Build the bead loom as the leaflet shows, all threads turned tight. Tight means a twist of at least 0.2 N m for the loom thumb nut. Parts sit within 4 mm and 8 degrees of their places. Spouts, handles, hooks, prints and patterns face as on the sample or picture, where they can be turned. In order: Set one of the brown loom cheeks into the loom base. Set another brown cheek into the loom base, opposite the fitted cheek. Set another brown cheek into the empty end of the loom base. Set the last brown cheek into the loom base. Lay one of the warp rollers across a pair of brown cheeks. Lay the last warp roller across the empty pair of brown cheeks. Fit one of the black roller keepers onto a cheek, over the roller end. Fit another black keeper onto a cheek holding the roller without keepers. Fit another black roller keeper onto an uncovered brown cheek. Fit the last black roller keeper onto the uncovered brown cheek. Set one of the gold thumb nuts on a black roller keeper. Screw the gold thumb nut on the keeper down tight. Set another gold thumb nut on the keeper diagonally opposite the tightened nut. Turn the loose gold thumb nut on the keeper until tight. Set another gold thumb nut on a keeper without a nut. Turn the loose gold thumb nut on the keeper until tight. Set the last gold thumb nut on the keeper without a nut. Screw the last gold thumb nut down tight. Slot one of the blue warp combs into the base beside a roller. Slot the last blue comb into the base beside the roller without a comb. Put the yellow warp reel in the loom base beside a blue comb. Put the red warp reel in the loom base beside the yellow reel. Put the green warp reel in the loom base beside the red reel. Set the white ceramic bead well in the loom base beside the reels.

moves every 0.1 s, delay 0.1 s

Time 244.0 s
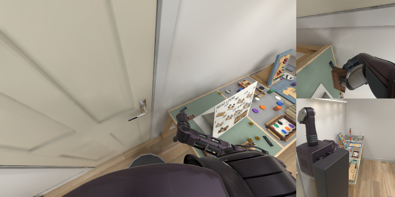C555 R557650311567569526461503592013t513526604i520551606m505551605r492536547l481535543e594602246 E492555

R497499498
hold
hold
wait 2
R499500501
hold
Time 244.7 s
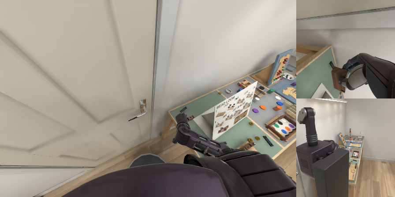C555 R557650311567569526461503592013t513526604i520551606m505551605r492536547l481535543e593602245 E492555

R499501501
hold
hold
hold
B498499500
B491498500
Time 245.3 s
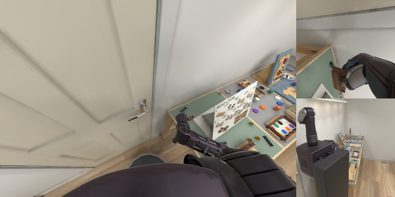C555 R557650311567569526461503592013t513526604i520551606m505551605r492536547l481535543e593602245 E492555

B481496500
B470494500
Rt500517494i499490496 B461491500
B453489500
B447488501
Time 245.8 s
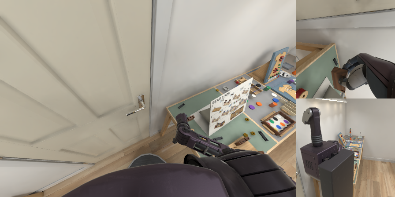C555 R557650310567569526461503592013t512526604i520551605m505551605r492536547l481535543e595602241 E492555

B442488501
Ri498492497 B438487500
B436486500
B436485500
B437486501
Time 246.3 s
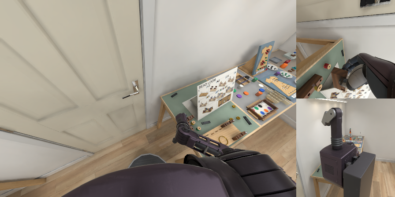C555 R557650311567569526461503592013t511525604i520550605m505551605r492536547l481535543e595602241 E492555

Rt503518494 B439487501
B444488500
B450489500
B458490500
B465492500
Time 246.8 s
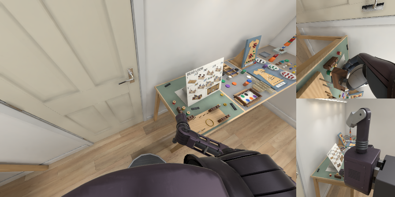C555 R556650311567569526461503592013t512525604i520550605m505551605r492536547l481535543e593603244 E492555

B474494500
R498500502 B485497500
B495499500
hold
hold
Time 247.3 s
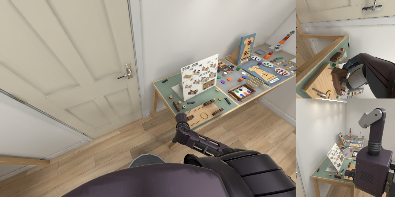C555 R556650312567569526461503592013t512525604i520550605m505551605r492536547l481535543e592603246 E492555

hold
hold
hold
hold
hold
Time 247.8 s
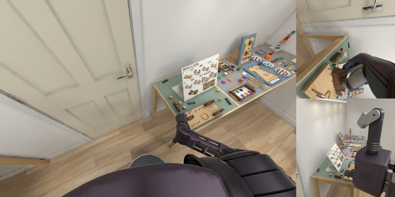C555 R557650311567569526461503592013t512525604i520550605m505551605r492536547l481535543e593602245 E492555

R504500501500500499500
R510500500501500498500e505495493
R521500500503500497500e508493484
R530500500504500496500e509490478
R537502501504500495500e510488476
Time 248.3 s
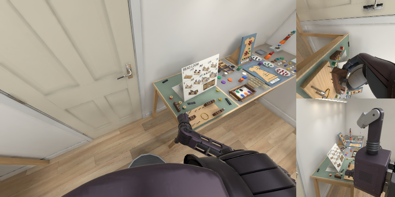C555 R563650311569567528461502592013t512525604i520550605m505551605r492536547l481535543e596600240 E492555

R539504501504500495500e511485481
R533507501504500495500
R524509500503500496500
R513509500502500498500
R505508500
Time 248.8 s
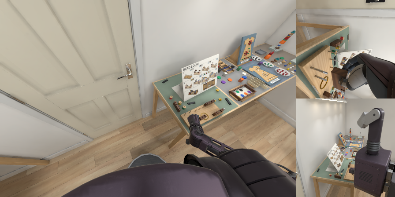C555 R579653311574560532461499592013t512525604i520550605m505551605r492536547l481535543e599595234 E492555

hold
hold
R499500500
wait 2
R499501500
R499502500t504518494m500492497
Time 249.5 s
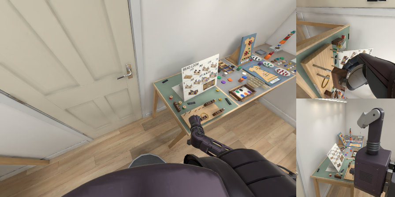C555 R580655311574560532461499592013t512525604i520550605m505551605r492536547l481535543e598596234 E492555

R499503500
R499504500
R499504500
R499503501
R499504501
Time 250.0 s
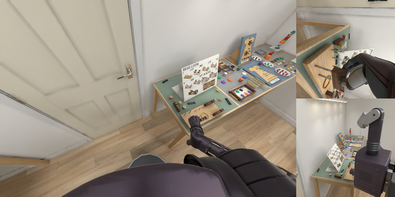C555 R580657311574560532461499592013t513525604i520551605m505551605r492536547l481535543e598597234 E492555

R499505500
R499505500
R499505500
R499505500t501518494
R499505500
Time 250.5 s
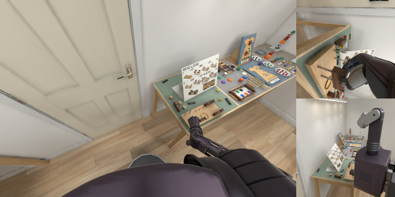C555 R580659311574560532461499592013t513525604i520551605m505551605r492536547l481535543e596598233 E492555

R499506501
R499506501
R499506500
R499505500
R499505500
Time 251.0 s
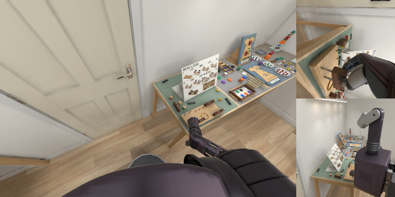C555 R580662311574560532461499592013t513525604i520551605m505551606r492536547l481535543e595600233 E492555

R499505500
R499506500
R498506500
R499506500
R499506500
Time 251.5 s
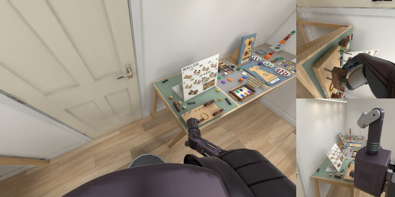C555 R580665311574560532461499592013t513525604i520551605m505551606r492536547l481535543e593602233 E492555

R499505500
R499505500
R499506501
R499506501
R499505500
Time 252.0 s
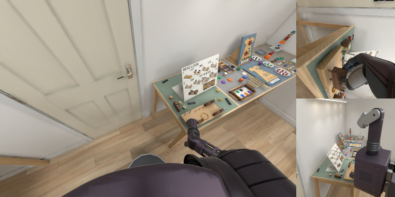C555 R580668311574560532461499592013t513525604i520551605m505551606r492536547l481535543e592603233 E492555

R499505500
R499505500
R499506500
R499505500
R499504500
